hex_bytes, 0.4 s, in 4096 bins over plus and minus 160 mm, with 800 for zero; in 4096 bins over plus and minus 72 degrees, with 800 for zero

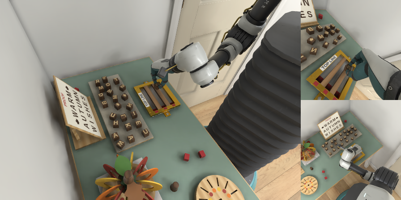R 72 522 512, -1 100 0, -64 -1 77, 7, tips 15 32 124, 15 61 126, 6 45 63, -10 42 56, -22 42 51. Base. Camera 597, 6 78 63, 100 -8 0

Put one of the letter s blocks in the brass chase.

6BB7D88A27FD7FC91BFFF800800800800800800800800800800800800800800800800800800
